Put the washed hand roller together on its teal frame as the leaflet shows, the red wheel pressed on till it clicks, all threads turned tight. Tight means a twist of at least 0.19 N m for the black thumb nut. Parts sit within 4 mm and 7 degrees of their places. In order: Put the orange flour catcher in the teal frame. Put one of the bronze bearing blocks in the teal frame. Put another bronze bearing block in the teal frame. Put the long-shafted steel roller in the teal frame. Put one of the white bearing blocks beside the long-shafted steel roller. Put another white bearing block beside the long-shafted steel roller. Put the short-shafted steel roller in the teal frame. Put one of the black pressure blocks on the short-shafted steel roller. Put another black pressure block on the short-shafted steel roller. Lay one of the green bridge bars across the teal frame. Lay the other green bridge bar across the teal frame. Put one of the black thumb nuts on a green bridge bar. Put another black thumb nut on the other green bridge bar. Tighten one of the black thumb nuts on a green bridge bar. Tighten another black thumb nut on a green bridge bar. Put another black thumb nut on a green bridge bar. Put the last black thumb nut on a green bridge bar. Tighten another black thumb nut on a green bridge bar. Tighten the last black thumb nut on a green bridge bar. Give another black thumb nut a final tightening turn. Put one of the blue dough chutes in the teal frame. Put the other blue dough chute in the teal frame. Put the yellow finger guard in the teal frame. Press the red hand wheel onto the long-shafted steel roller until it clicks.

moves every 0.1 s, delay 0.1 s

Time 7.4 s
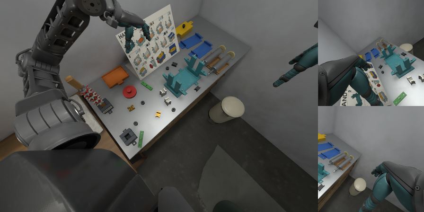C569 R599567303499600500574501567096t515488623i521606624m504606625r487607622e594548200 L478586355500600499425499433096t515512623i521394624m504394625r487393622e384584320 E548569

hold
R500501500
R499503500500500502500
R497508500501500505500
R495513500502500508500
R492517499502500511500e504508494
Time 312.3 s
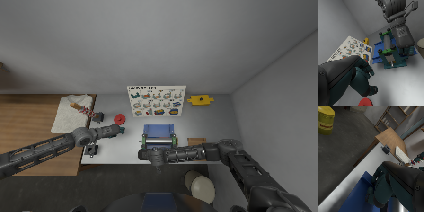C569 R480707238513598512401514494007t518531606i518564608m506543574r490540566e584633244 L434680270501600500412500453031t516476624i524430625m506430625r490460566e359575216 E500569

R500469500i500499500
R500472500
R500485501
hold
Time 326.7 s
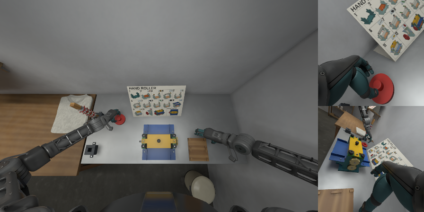C569 R574678263499600499416500554096t515489623i523605625m506605625r490540566e644568209 L415712305500600500475500403044t515483624i524424625m506423625r490460566e370605224 E500569

L500527499
L501529498
L500521500
L499512501
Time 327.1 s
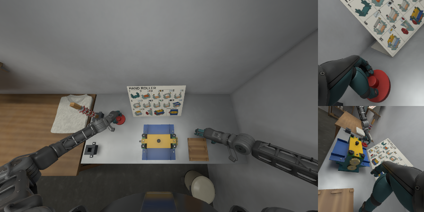C569 R574678263499600499416500554096t515489623i523605625m506605625r490540566e644568209 L415721305500600500475500403044t515483624i524424625m506423625r490460566e374610225 E500569

hold
hold
Lt500494500i499505500m500505500
hold
Li500505500m500505500
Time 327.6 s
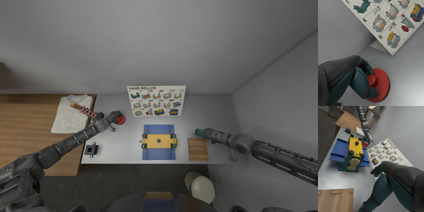C569 R574678263499600499416499554096t515489623i523605625m506605625r490540566e644568209 L415723305500600500475500403044t515483624i524425625m506424625r490460566e376612225 E500569

Li500505500m500505500
Lt500495500i500505500m500505500
Lt500494500i500505500m500505500
Lt500499500i500501500m500505500
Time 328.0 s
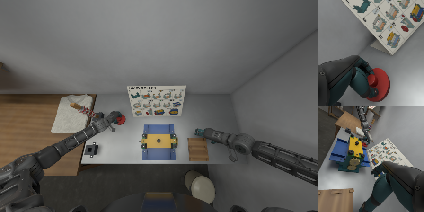C569 R574678263499600499416499554096t515489623i523605625m506605625r490540566e644568209 L415722305500600499475500403036t515482625i524431626m506431625r490460566e376612225 E500569

Lt500494499i500503499m500502499
Lt501485497i499507498m500505498r500500498
Lt502477494i499511497m499508496r500500497
L500499498t502479494m499509496r500500497
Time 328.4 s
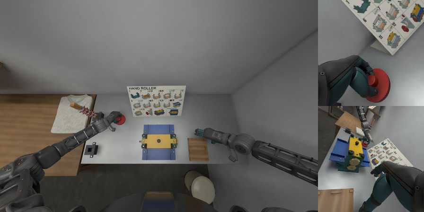C569 R574678263499600499416499554096t515489623i523605625m506605625r490540566e644568209 L415723305500600500475500403028t515477624i524433625m506434625r490460565e376612225 E500569

L500489499t502480495i498512497m500510497r500500497
L501476500499499500500i498513497m500510497r500500497
L500467500496496497500r500500497
L501465497492492494500t502480494r500500497
